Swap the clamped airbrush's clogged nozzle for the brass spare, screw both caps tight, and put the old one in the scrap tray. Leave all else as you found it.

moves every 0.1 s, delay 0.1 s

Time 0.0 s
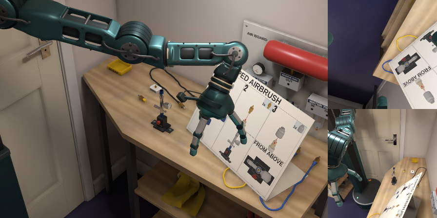C539 R530722493500600500567500574148t500416653i573542653m427542653e476660515

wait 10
R500497500
R500491500e500491500
R500483500e500483500
R500475500e500480500
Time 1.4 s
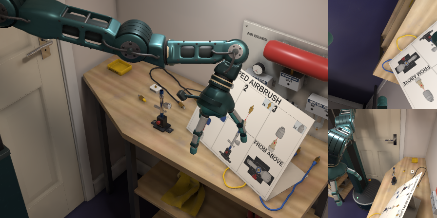C539 R530719493500600500567500574148t500416653i573542653m427542653e476659515

R499476500e499482500
R499478500e500481500
R499479500e500480500
R500478500e500478500
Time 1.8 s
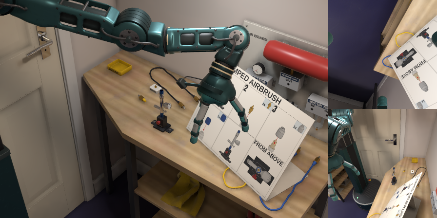C539 R530709493500600500567500574148t500416653i573542653m427542653e476651515

R500480500e500478500
R500486501e500478500
R500493501e500486500
hold
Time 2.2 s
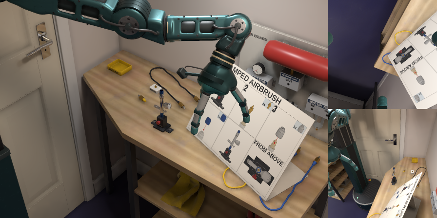C539 R530702494500600500567500574148t500416653i573542653m427542653e476642515

R500500500
hold
hold
R503503500501508496500t500503500i497498500m503498500
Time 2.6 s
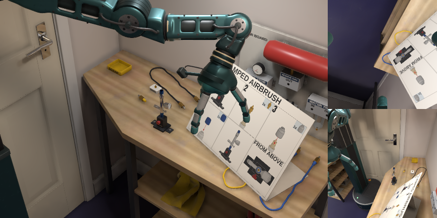C539 R530702494500600500567500574148t500416653i573542653m427542653e476641516

R507507500502516492500t500509500i493496500m507496500
R507510500503520491500t500512500i490494500m510494500
R506510501503522492500t500510500i491495500m509495500
R504510502503524494500t500507500i491495500m509495500
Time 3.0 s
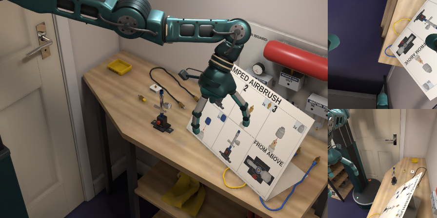C539 R532705494509600501579492560134t500425653i565538653m435538653e476640514

R503510503504525495500t500505500i491495500m509495500
R501511504504526495500t500505500i491495500m509495500
R500512505503527496500t500506500i491495500m509495500e500494495
R499513506503529497500t500507500i490495500m510495500e500497496
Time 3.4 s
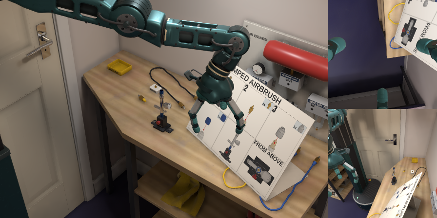C539 R534710495518598501596482523109t500434653i553531653m447531653e476638511

R497512506503530498500t500508500i490494500m510494500e501497496
R494515507503529500500t500508500i490494500m510494500e499507497
R493513508502528502500t500508500i490494495m510494495e494517498
R490515509502528503500t500508500i490494490m510494490e495525499
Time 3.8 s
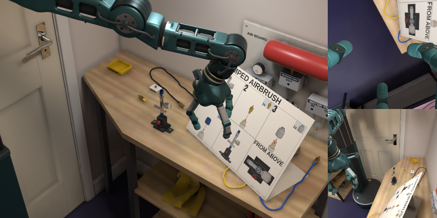C539 R533715497520598497597480486087t500443653i542525653m457525653e476637510

R489515509503528504500t500508500i490494486m510494486e494520499
R488516510503529505500t500511495i490494489m510494489e494516499
R488515511502528505500t500512490i490494493m510494493
R488514511501527506500t500511487i491495497m509495497
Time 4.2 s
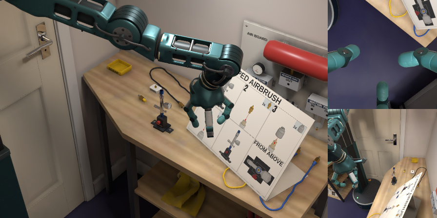C539 R528722502511599493581487443054t500457650i527516638m473516638e473646510

R487514511502526506500t500512489i495497499m505497499
R487512511502525506500t500510493i497498500m503498500
R486513510501524506500t500508497
R487512510501522505500t500505499
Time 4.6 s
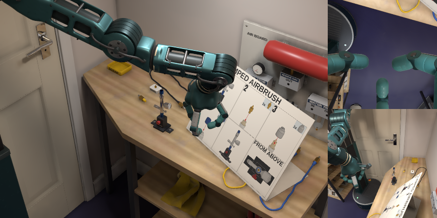C539 R522728507499600493555495417034t500472637i520512636m480512636e470655510

R487512509500521504500t500504500
R487512508500521503500t500501501
R488512508500521502500t500502500
R488511508500520500500t500502500
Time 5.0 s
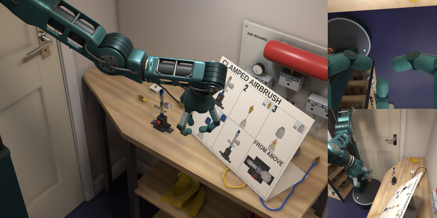C539 R516733511491599495527497404030t500476637i520511637m480511637e463666511

R489510507500519499500
R489509506500519498500
R490508505500520497500
R490506505500519496500
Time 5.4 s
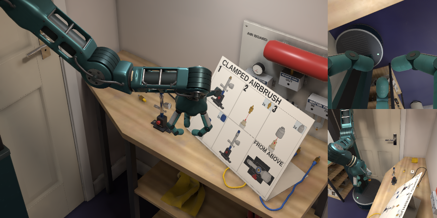C539 R512737514492600497499497400029t500478637i520511637m480511637e454678513

R490505504500519496500
R490503504501518495500
R491501503501517495500
R494500502501511496500
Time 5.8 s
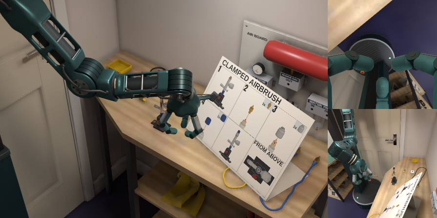C539 R509738515497600499474498403029t500478637i520511637m480511637e442688515

hold
R500500500500501500500
hold
hold
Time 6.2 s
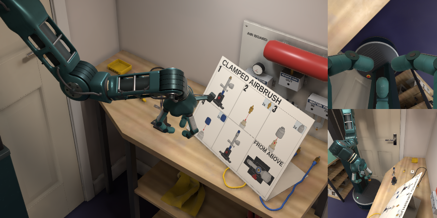C539 R507738516500600500464500407029t500478637i520511637m480511637e438691516

hold
B500500506
B501500518
B502500534
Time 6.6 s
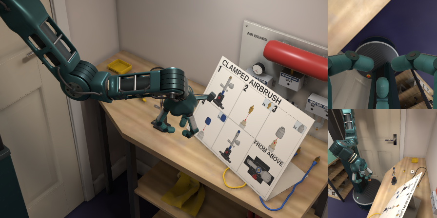C539 R507738517500600500466500406029t500478637i520511637m480511637e438691516

R500500502 B504500548
B504500560
B505500569
R499500501 B505500574
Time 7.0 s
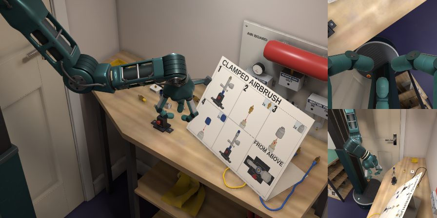C539 R506738537500600500480500402029t500478637i520511637m480511637e438691524

B505500576
B505500573
B505500568
B504500560
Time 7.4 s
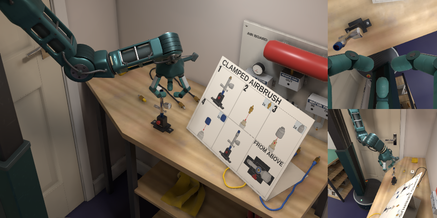C539 R499738565500600500501500400029t500478637i520511637m480511637e435691538

B503500548
B503500534
B502500518
R501500499
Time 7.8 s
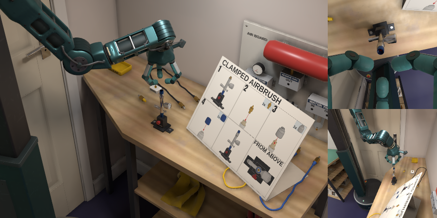C539 R492738581500600500514500401029t500478637i520511637m480511637e431691546

R501500498
hold
hold
hold
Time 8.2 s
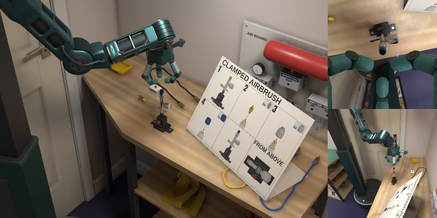C539 R492738581500600500514500401029t500478637i520511637m480511637e431691547

hold
R501508501498515500500
R503517502496531500500
R501523502495542501500
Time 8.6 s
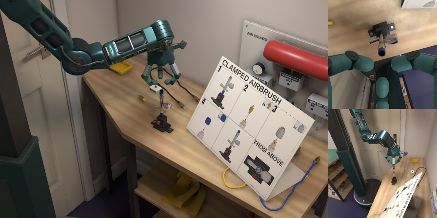C539 R492741581499600498500498400029t500478637i520511637m480511637e430691547

R501524502496546500500
R500526501497546500500
R500525500499541499500
R500520500500531499500
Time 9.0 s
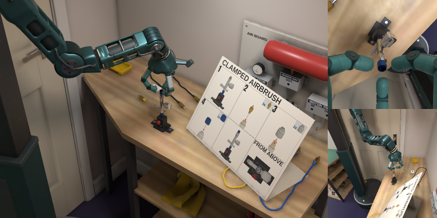C539 R493751581495600494441492420029t500478637i520511637m480511637e424695548

R500514500500521499500
R500506501500511499500
hold
hold
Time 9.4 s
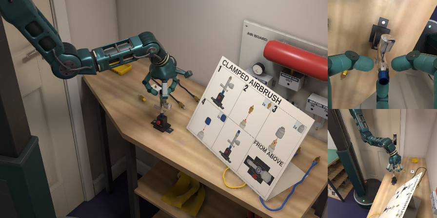C539 R493756581494600496422493438029t500478637i520511637m480511637e421696549

R500501499t500502500i497499500m503499500
R499502499t500505500i496497500m504497500
R499502499i496497500m504497500
R500501500t500504500i495497500m505497500
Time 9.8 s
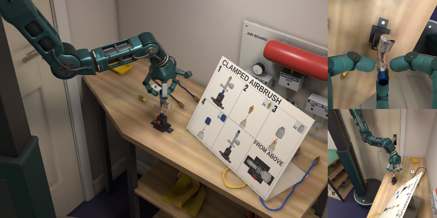C539 R492756581494600496422493438022t500481637i517510637m483510637e420696549

Rt500504500i495497500m505497500
Rt500504500i495497500m505497500
Rt500504500i499500500m505497500
Rt500501498i496498497m504498497
Rt500505495i490494492m509495492
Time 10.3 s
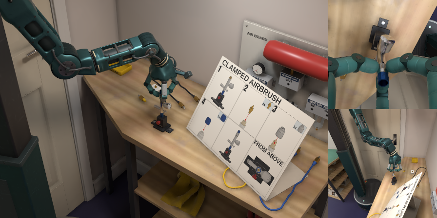C539 R492756581495600496422493438013t500485637i513507638m488507638e420696549

Rt500507494i488493491m511494490
Rm510494492
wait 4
R500498501
hold
hold
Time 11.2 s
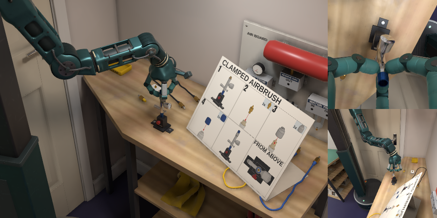C539 R492756581495600496422493438011t500486636i512507636m489507636e420696549

R501498500500490500500t500510493i485491488m514492488
R501498500500477500500t500513490i482489483m518490484
R501498500500463500500t500514489i480488482m519489482
R501498500500453500500t500515489i479488481m520488481
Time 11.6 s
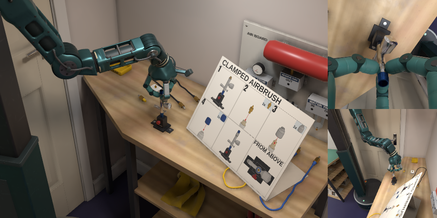C539 R492756581495600495432493427011t500486636i512507636m489507636e421696548

R501498500500448500500
R501498500500447500500
R501498500500446500500
R501498500500446501500
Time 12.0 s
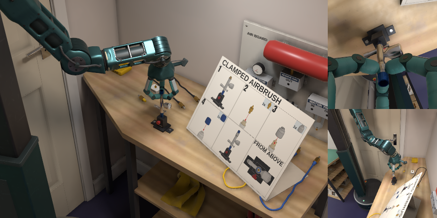C539 R493756581501600492506492400011t500486636i512507636m489506636e429692548

R501498500500447501500
R501498500500447501500
R501498500500447500500
R501498500499446500500
